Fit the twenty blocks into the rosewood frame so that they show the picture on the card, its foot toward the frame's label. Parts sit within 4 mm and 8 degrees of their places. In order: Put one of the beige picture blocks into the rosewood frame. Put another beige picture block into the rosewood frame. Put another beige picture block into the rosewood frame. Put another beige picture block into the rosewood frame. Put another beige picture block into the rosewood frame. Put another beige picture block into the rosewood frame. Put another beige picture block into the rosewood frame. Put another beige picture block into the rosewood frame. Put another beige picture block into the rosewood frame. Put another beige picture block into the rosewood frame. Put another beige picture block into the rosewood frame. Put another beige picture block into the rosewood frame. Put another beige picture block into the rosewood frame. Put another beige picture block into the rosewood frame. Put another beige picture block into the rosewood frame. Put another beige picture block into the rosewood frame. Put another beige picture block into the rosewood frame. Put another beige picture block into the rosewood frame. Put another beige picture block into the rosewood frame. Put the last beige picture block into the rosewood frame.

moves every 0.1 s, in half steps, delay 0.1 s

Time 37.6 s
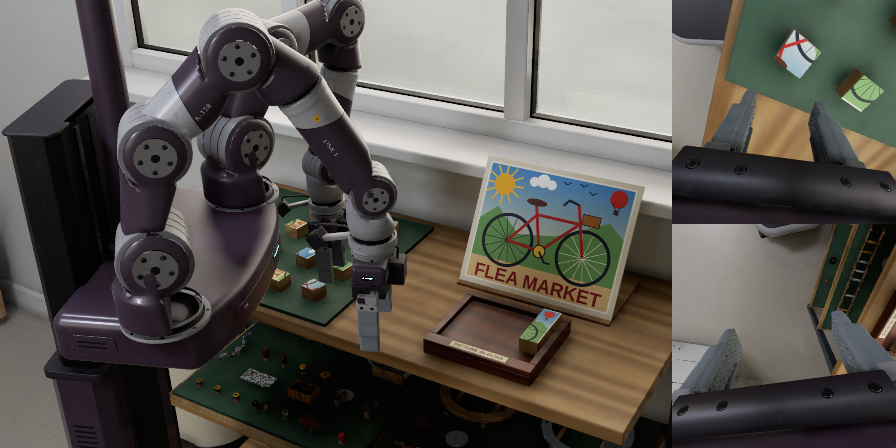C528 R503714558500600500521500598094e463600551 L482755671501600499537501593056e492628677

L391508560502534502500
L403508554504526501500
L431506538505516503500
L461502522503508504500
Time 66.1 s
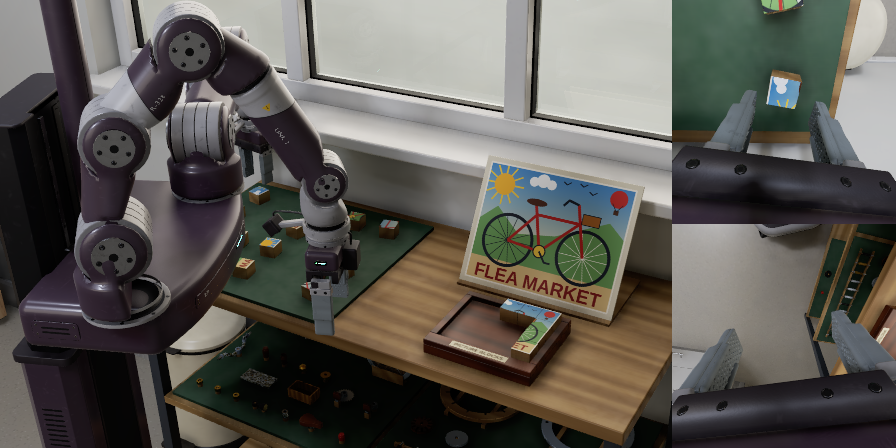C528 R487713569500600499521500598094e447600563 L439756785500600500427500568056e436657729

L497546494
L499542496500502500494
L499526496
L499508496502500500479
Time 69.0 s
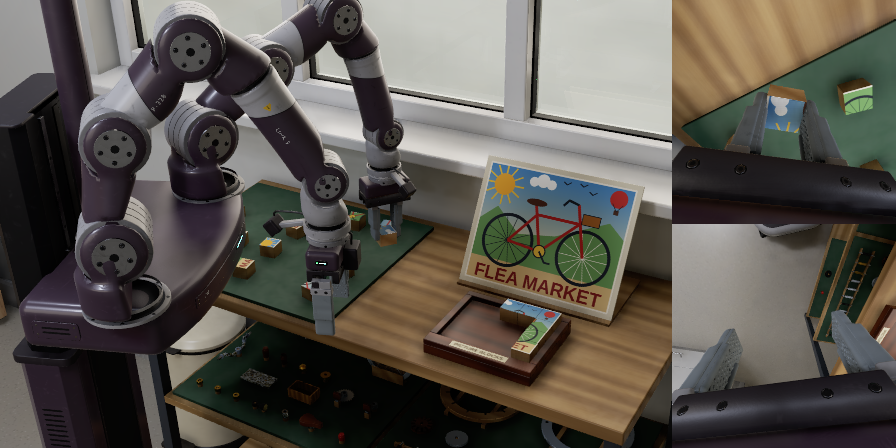C528 R487713569500600499521501598094e447600563 L515753698499600501407500463035e492630685

L587498399500458498500
L587498401500460498500
L587502401498460498500
L587504401498462498500
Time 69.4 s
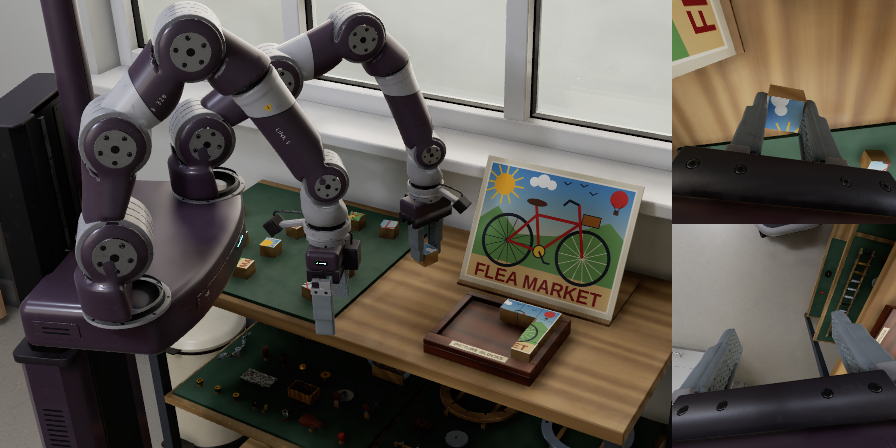C528 R487713569500600499521501598094e447600563 L534753677499600501423500436035e502634668

L589504401500466498500
L582506406500474498500
L569504418500482498500
L548502443499488496500
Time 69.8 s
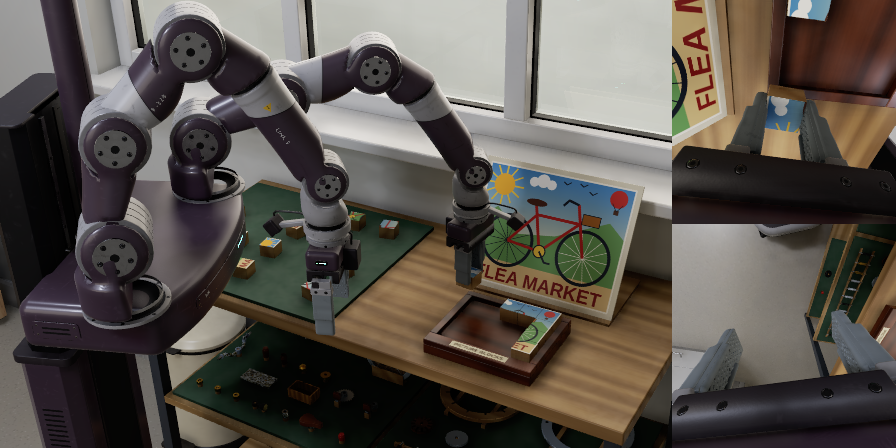C528 R487713569500600499521501598094e446600563 L553754655499600501441500419035e508644653

L528500468
L512500486498498498500
hold
hold
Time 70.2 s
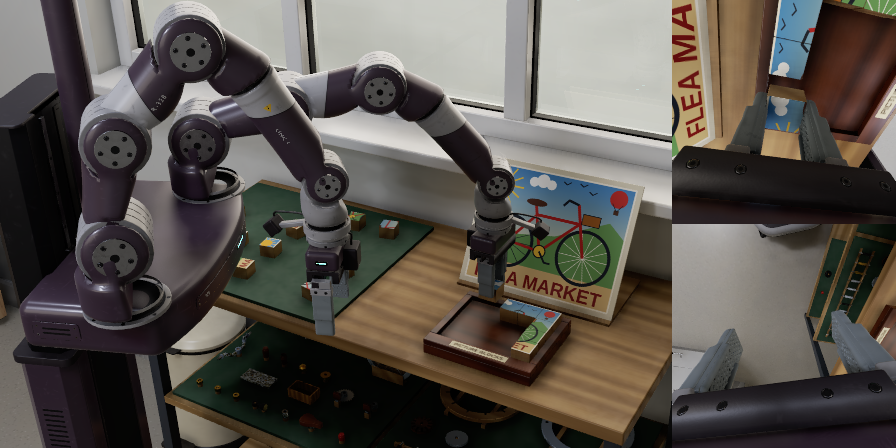C528 R487713569500600499521500598094e446600563 L560755647500600500446500416035e510649648

hold
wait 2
L496496501
hold
hold
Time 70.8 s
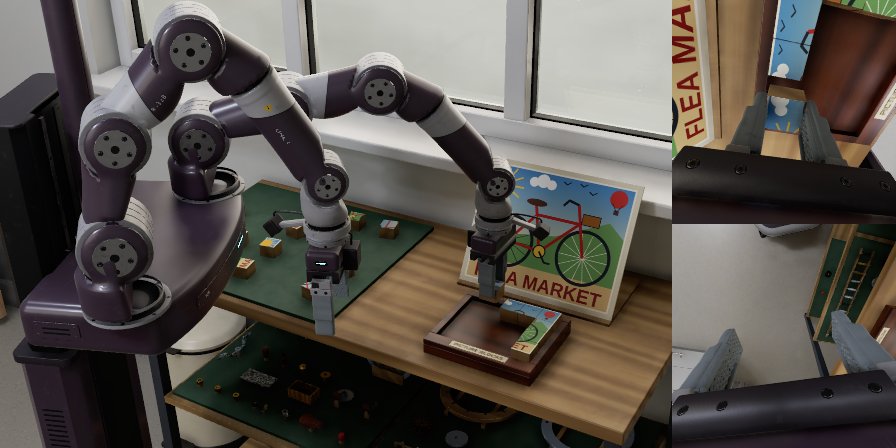C528 R487714569500600499521500598094e446600563 L560755647500600500446500416035e510649648

hold
L500500498502500500500
L501502496
L501506496
L502512498
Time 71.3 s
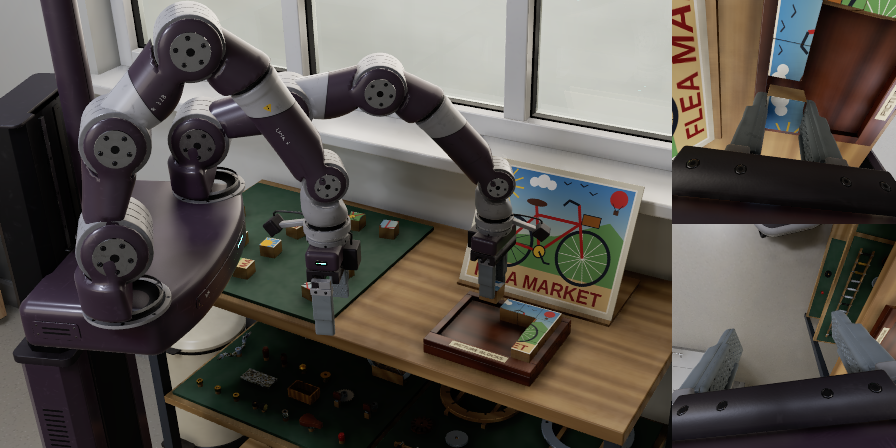C528 R487713569500600499521500598094e446600563 L561755647500600501446500416035e510650648

L502522500
L502526500
L502526502
L504522501
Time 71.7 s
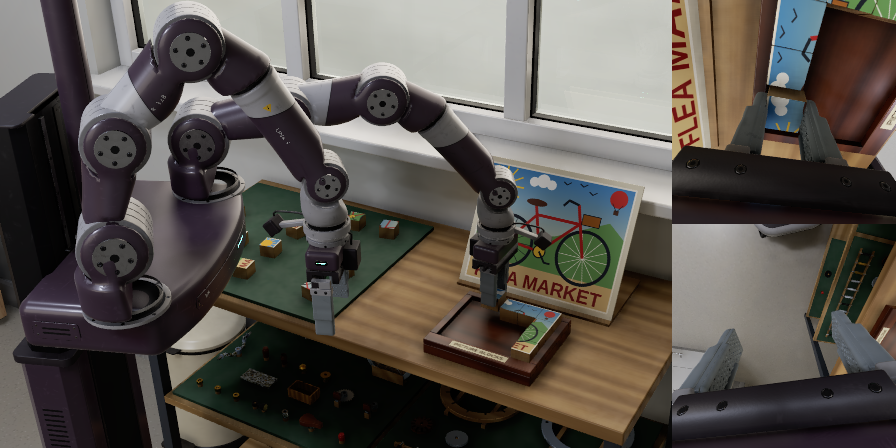C528 R487713569500600499521500598094e446600563 L561760647500600501446500416035e511654648

L502514502
L500506502500500500515
hold
hold
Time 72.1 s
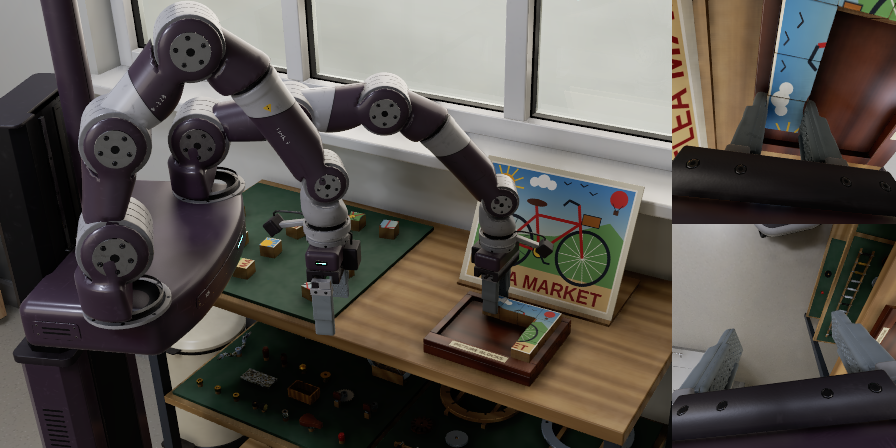C528 R487713569500600499521500598094e446600563 L562764647499600501446500416036e511659648

hold
hold
L498498498
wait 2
L498484500
L494470501500502498500
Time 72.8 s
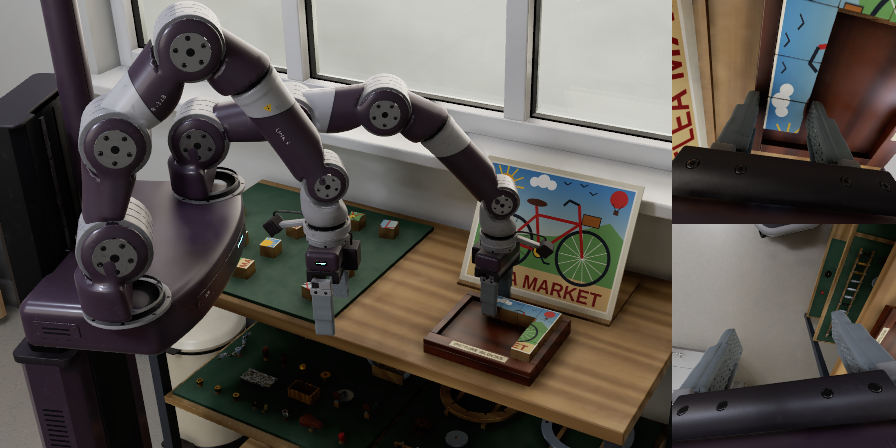C528 R487713569500600499521500598094e446600563 L562764647500600501446500416050e512659648

L481456509500504498500
L463452521500508500506
L437466539500514502500
L411484555500520502500
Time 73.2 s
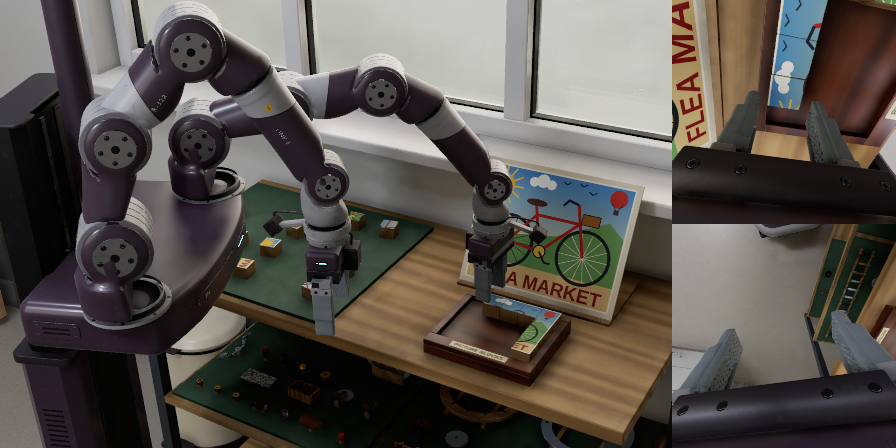C528 R487714569500600500521500598094e446600563 L559756649501600500443501418056e509648649

L394494565500530502500
L386496569500538502500
L384498569500542502500
L387498570500546502500
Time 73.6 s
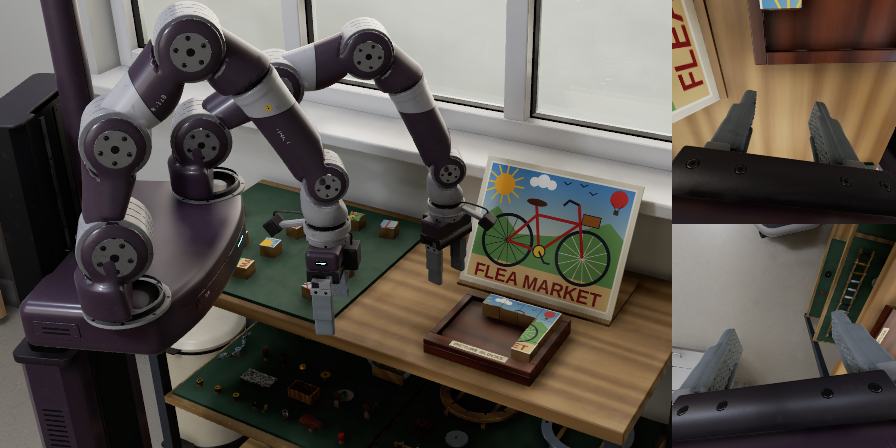C528 R487713569500600500521500598094e447600563 L538754663501600500427501432056e504635659

Re500500500 L387498570500548502500e473472566
L386498569500548502500e470478571
L384498569500548502500
L386498569500548500500
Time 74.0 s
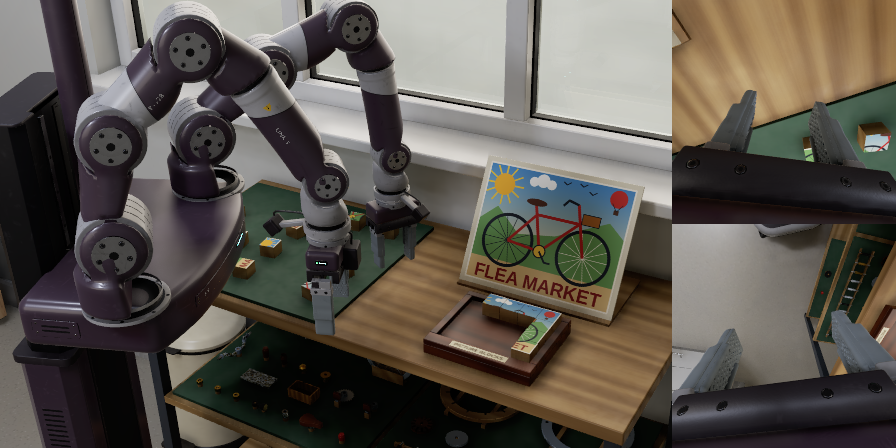C528 R487713569500600500521500598094e447600563 L513754679501600500407501462056e497629673

L388498568500550500500
L393496570500550502500
L393498572502548502500
L389500572502546502500
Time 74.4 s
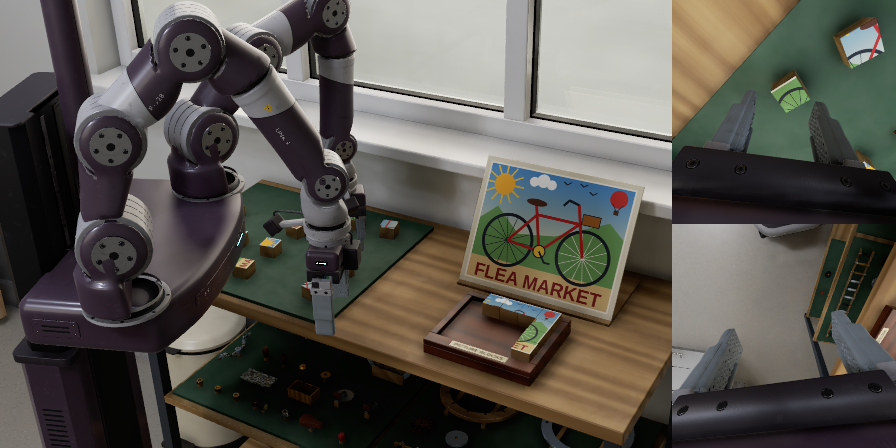C528 R487713570500600500521500598094e447600563 L489755694502600500400502499056e483627691

L391502574500542502500
L393504574501538504500
L401504571503530504500
L414502561502522502500
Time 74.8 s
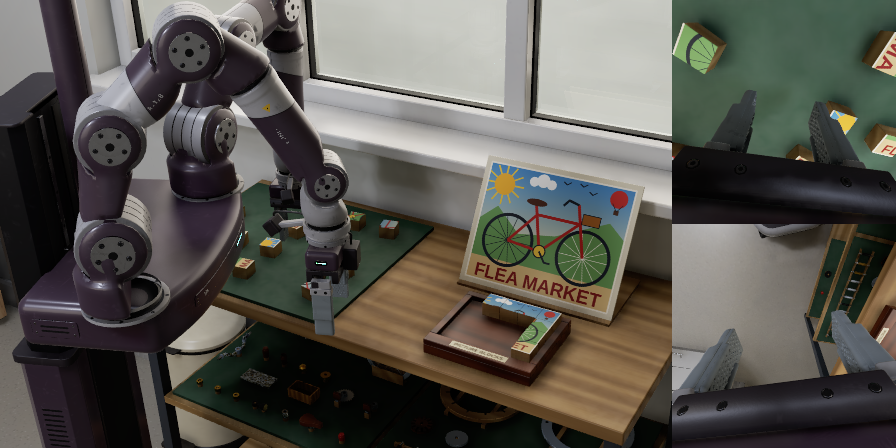C528 R487713570500600500521500598094e447600563 L464756710501600499405502531056e461629705

L440500545502514502500
L466500529
L484498514500502502500
Le508498539
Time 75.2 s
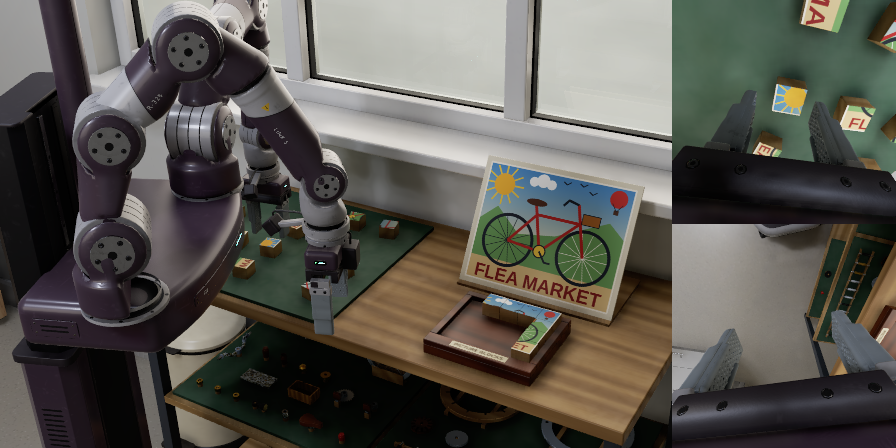C528 R487713570500600499521500598094e447600563 L450757719501600500409501541056e448630711

Le511498533
Le511498533
Le511498533
Le511498535
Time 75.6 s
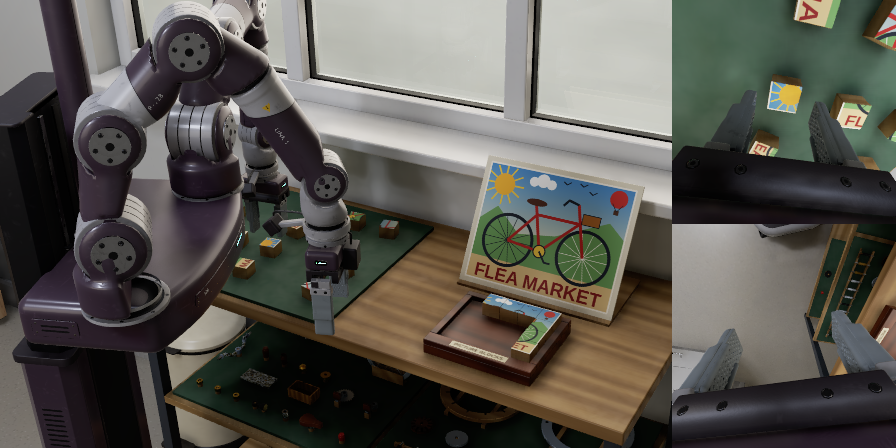C528 R487713569500600499521501598094e447600563 L450757720501600500409501542056e447630712

hold
hold
L498518498502500502500
L500534500
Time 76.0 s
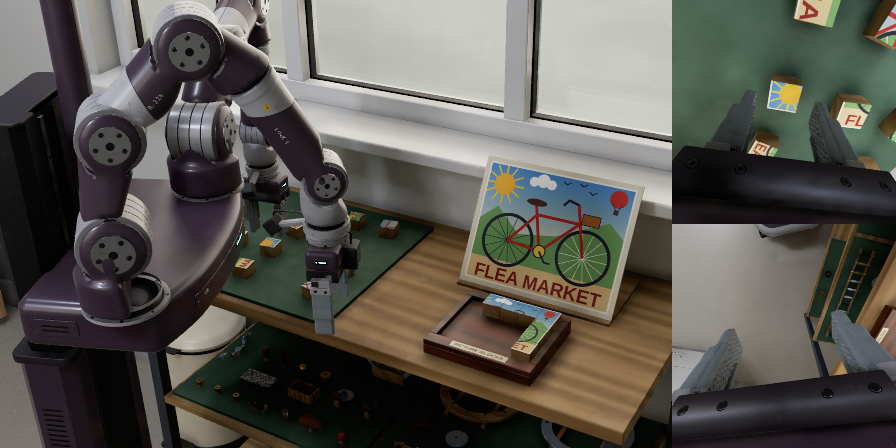C528 R487713570500600499521501598094e447600563 L450757720501600499409501542056e448630716

L500542500
L500538500500500500494
L500524500
L500508500502500500477
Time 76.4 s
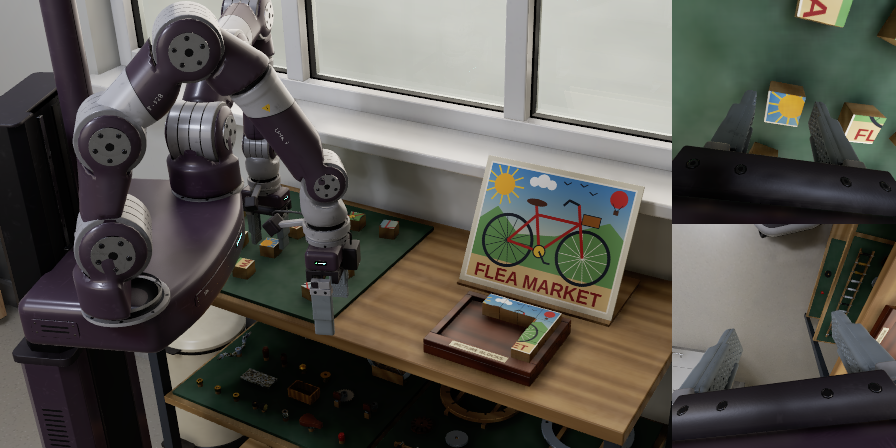C528 R487713570500600499521501598094e446600563 L450766720500600500409500542052e450638720

hold
hold
hold
L500496498500500500492
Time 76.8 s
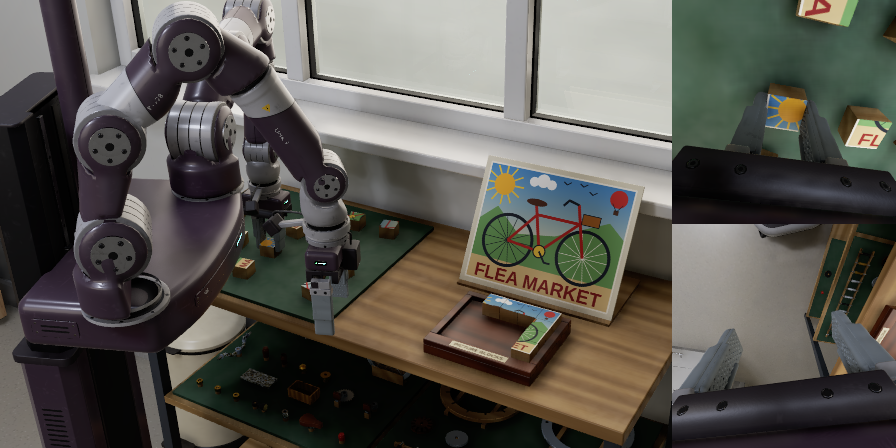C528 R487713569500600499521500598094e447600563 L450767720500600501409500542035e450640720

L501484496
L507470493500498500500
L525448480500494500500
L550434465500488500500
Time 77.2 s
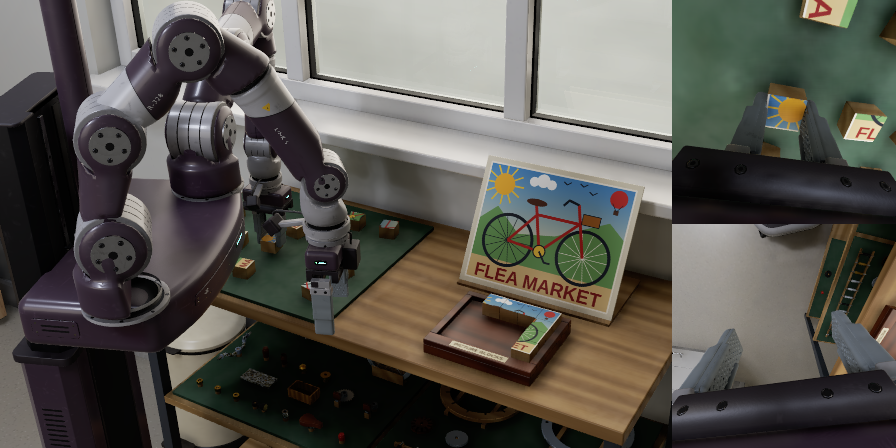C528 R487713570500600499521501598094e447600563 L452763719500600501409500540035e451636719

L575446447498478500500
L594468434498470500500
L605486429500462500500
L607496428500456498500
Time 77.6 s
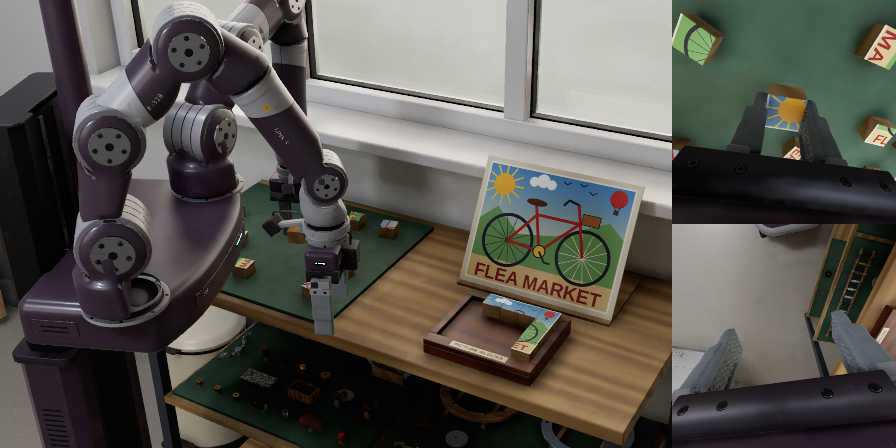C528 R487713569500600499521501598094e446600563 L470753707499600501403499523035e466626706

L609498428500452498500
L604496433500450498500
L582496448498460498500
L558494470497474496500
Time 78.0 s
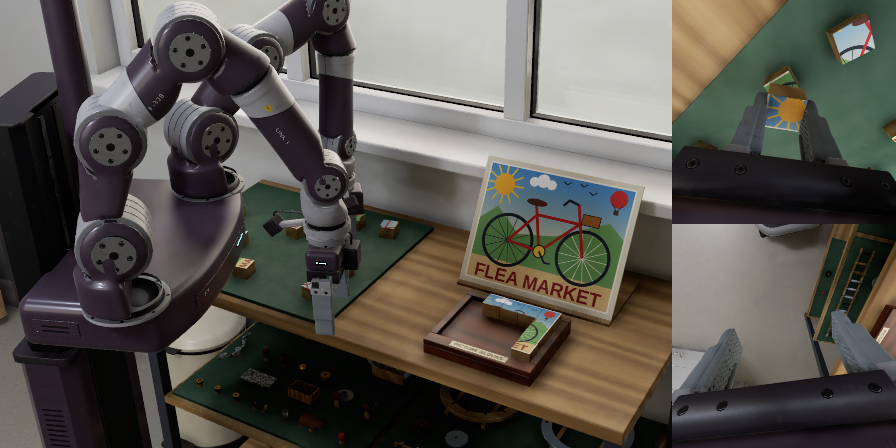C528 R487714569500600499521501598094e446600563 L491753691499600501401499487035e486626689

L549492477499480496500
L543494476500480498500
L541496474500482500500
L558496466500474502500
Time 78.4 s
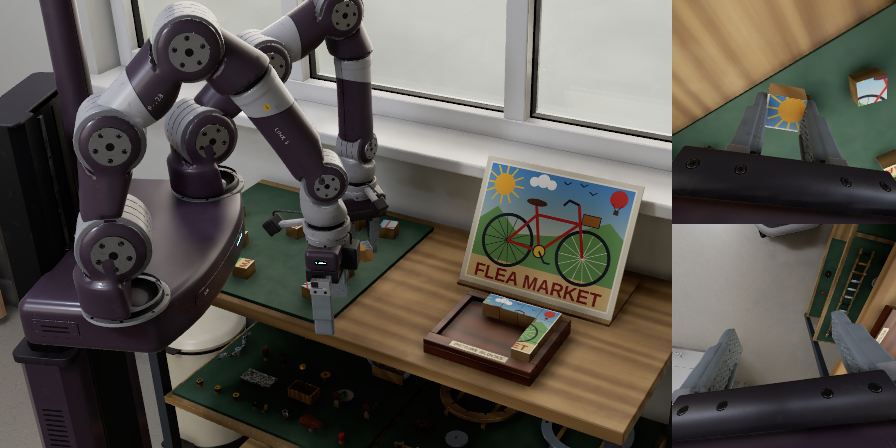C528 R487713570500600499521501598094e446600563 L501753685500600500404500471035e492626682

L586496448500460502500
L606498433502450502500
L611500428502448500500
L609502426500452498500
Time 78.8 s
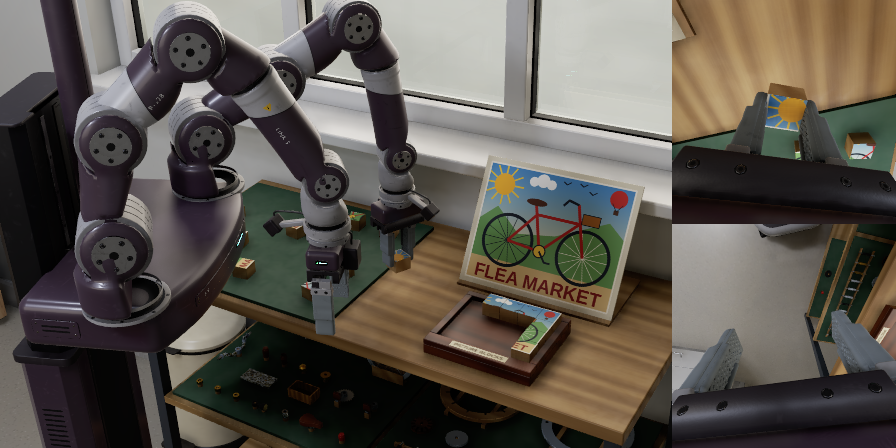C528 R487714569500600499521501598094e446600563 L521753673499600501418499443035e499628669

L609504426500456498500
L603506429500462498500
L594504436499472496500
L572502450499480496500
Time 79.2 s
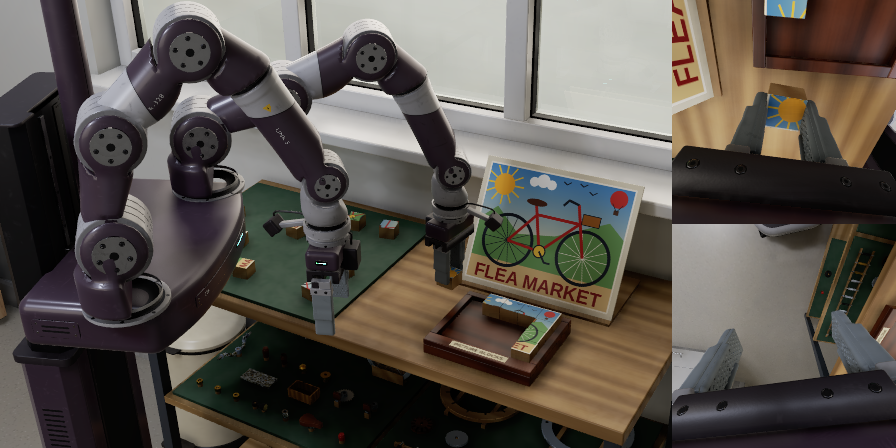C528 R487713569500600499521501598094e446600563 L544754658498600501439500421035e506637656

L546500469498488498500
L522500485
hold
L500498498
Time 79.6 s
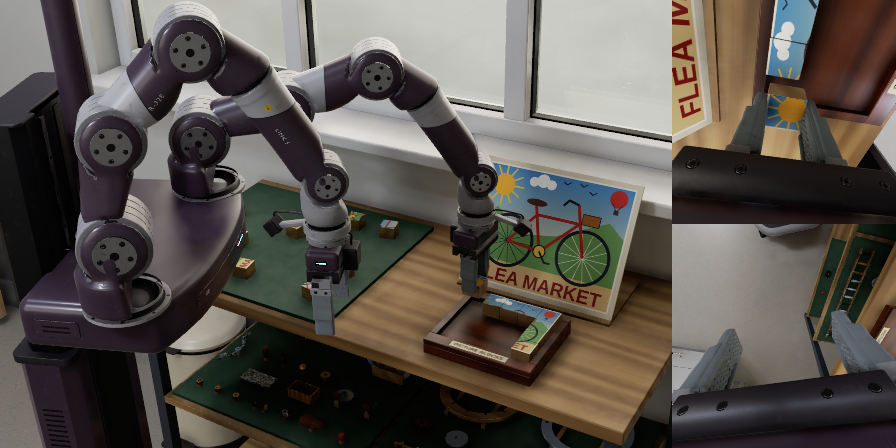C528 R487713569500600499521501598094e446600563 L553755652499600500445499416035e508643651

hold
hold
L500508500
L502518502
L504520499502500498500
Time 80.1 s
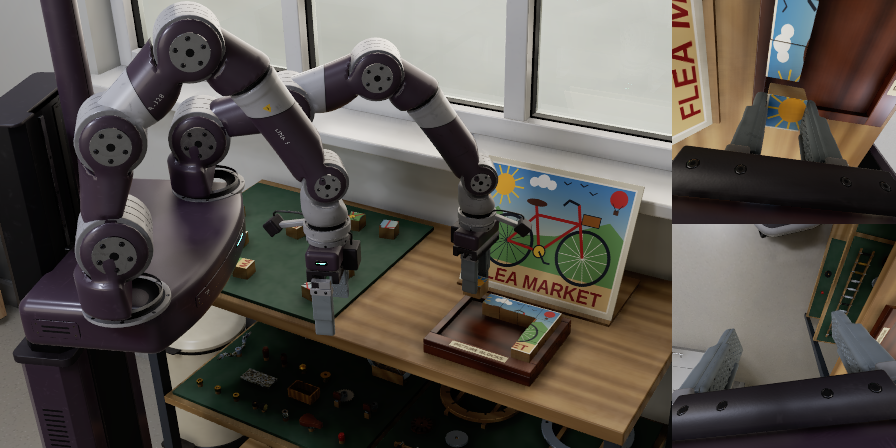C528 R487713569500600499521500598094e446600563 L553756651499600500445499416035e509644651

L504518497
L502516498
L500514500
L502514502
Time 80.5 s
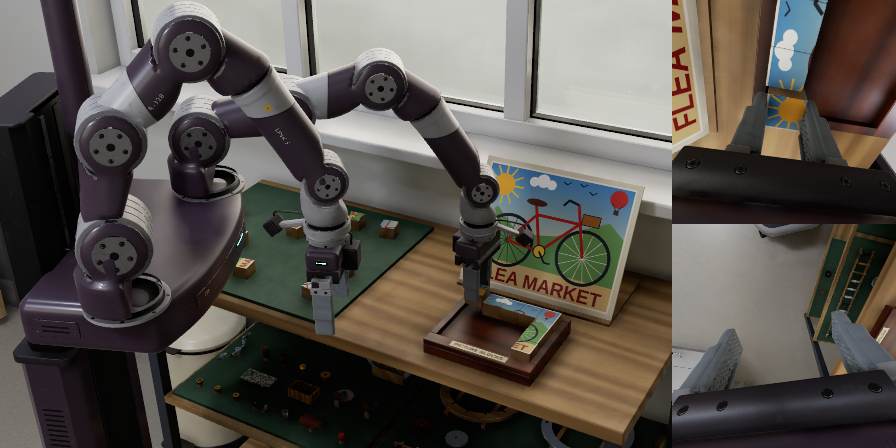C528 R487713569500600499521500598094e446600563 L554760652500600500445500416035e510649651

L502514502
L502510502
L502506502500500500515
L500502500
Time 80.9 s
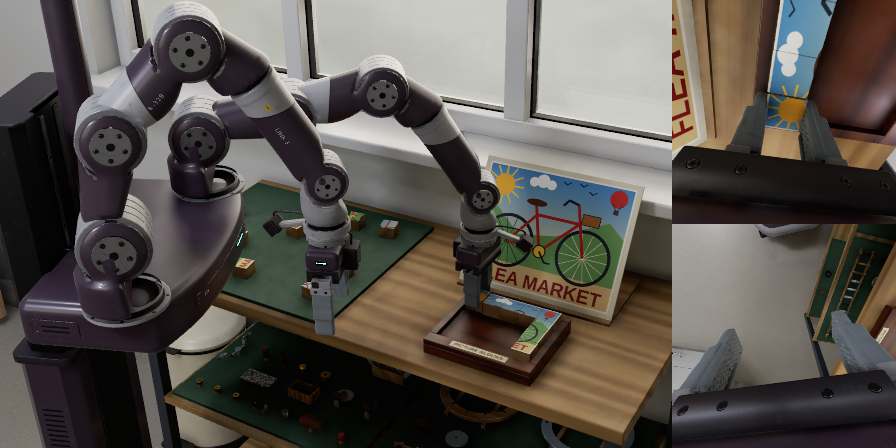C528 R487713569500600499521501598094e446600563 L554764652500600500445500416035e511652651

hold
hold
hold
hold
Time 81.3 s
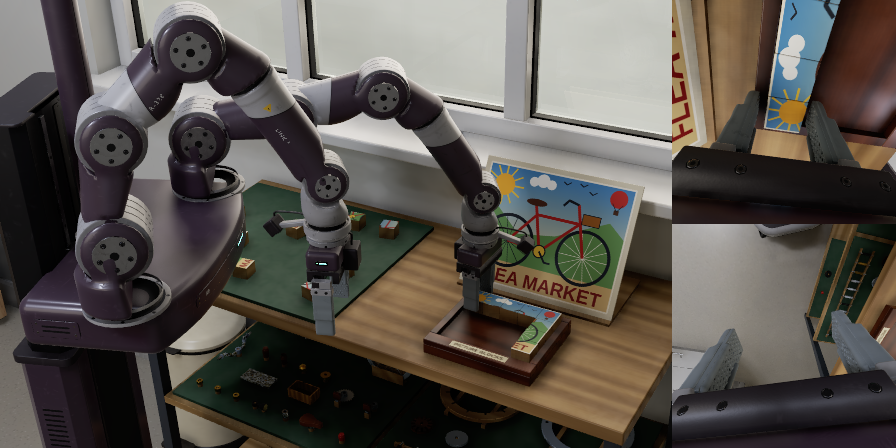C528 R487713569500600499521501598094e446600563 L555764652500600500445500416050e511652651

hold
L498486500
L496470501
L480456505
L462450514500500500506
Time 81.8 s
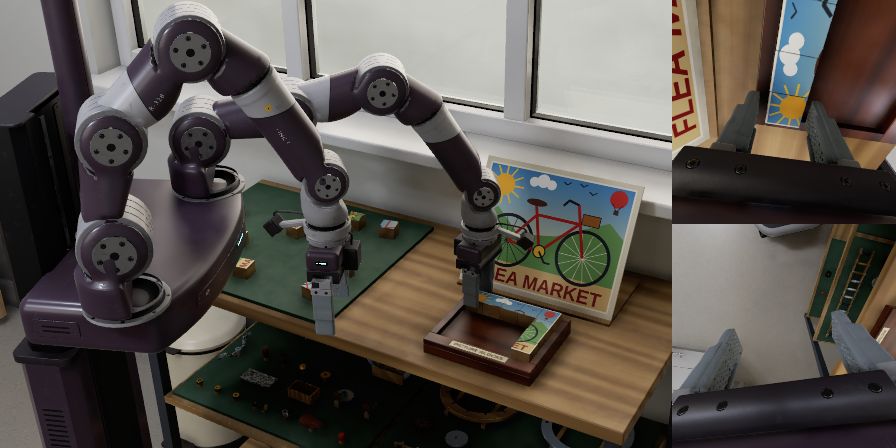C528 R487714569500600499521501598094e446600563 L555761652500600500445500416050e510650651

L433466526
L404484538
L387494544
L379498547500502502500
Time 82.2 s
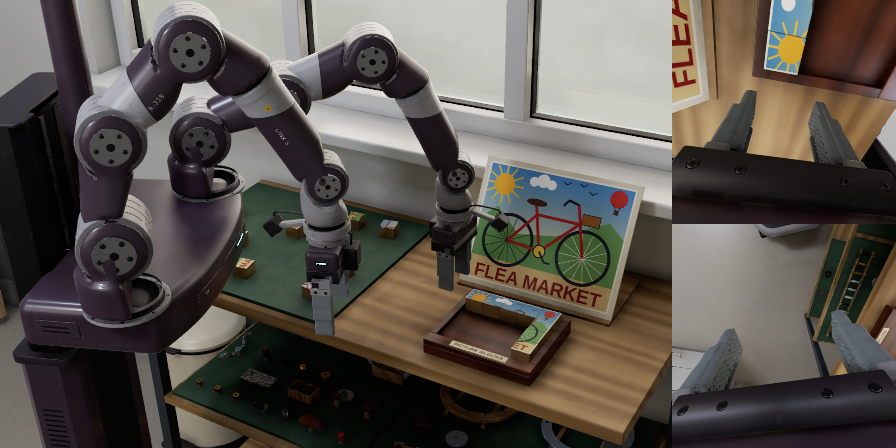C528 R487714569500600500521500598094e446600563 L541754658500600500445500416056e506636655

L374498550
L374498550500502502500
L375498548
L375498548
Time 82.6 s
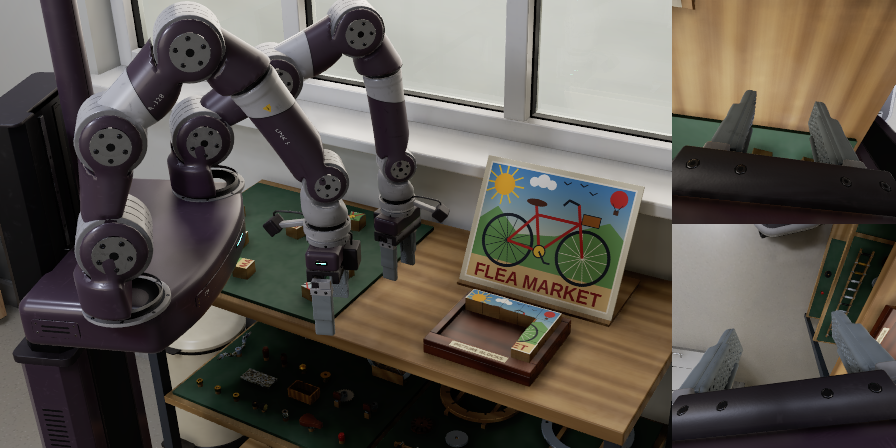C528 R487713569500600500521500598094e446600563 L515754669500600500444500417056e500628666

L377496548500502500500
L378496550
Re502500500 L375498548500502502500e436506588
Re504500499 L377500548e415508587
